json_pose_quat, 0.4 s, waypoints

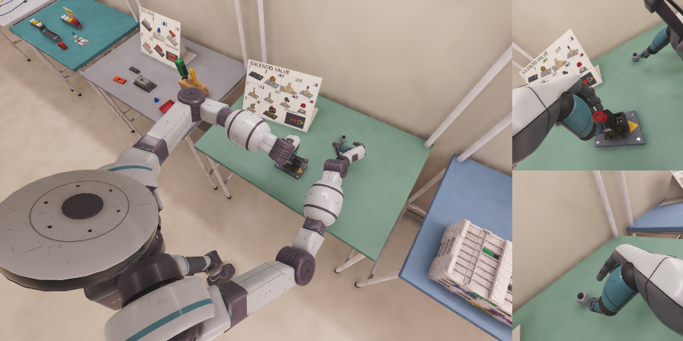R 976 142 927, 40 71 -58, 87 -49 0, 28, tips 21 25 153, 22 91 155, 9 54 93. L 683 223 973, 1 5 -100, -74 -67 -4, 23, tips 22 -38 153, 33 -81 154, 8 -81 154. Base. Camera 298 -295 1996, 17 46 -87, 87 -49 -9
{"right": {"position": [0.976, 0.142, 0.927], "rotation": [0.231, -0.766, -0.452, -0.395], "gripper": 0.028, "thumb": [0.021, 0.025, 0.153], "index": [0.022, 0.091, 0.155], "middle": [0.009, 0.054, 0.093]}, "left": {"position": [0.683, 0.223, 0.973], "rotation": [0.025, -0.914, 0.405, 0.005], "gripper": 0.023, "thumb": [0.022, -0.038, 0.153], "index": [0.033, -0.081, 0.154], "middle": [0.008, -0.081, 0.154]}, "base": [0.000, 0.000, 0.000]}

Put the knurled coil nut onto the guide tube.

{"right": {"thumb": [0.021, 0.024, 0.153], "index": [0.021, 0.091, 0.155]}, "left": {"position": [0.683, 0.224, 0.972], "rotation": [0.004, -0.832, 0.554, 0.003], "gripper": 0.008, "thumb": [0.023, -0.049, 0.150], "index": [0.033, -0.076, 0.153], "middle": [0.008, -0.074, 0.152]}}
